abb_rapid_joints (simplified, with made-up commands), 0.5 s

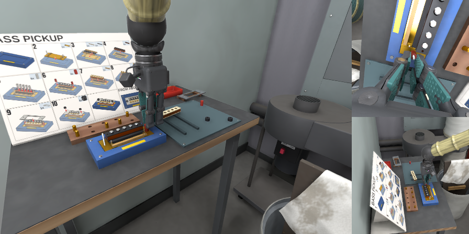R joints 135 -12 -32 95 37 -54 65, 780 -380 49, 1 -1 -100, 97 -26 1, 11. Torso joints 499. Camera 455 -71 274, 55 -71 -44, -79 -62 1
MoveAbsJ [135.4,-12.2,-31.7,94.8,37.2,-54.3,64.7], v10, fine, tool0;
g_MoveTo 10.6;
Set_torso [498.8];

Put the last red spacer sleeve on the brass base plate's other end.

MoveAbsJ [135.5,-12.2,-31.7,94.7,37.1,-54.5,64.8], v10, fine, tool0;
g_MoveTo 25.6;
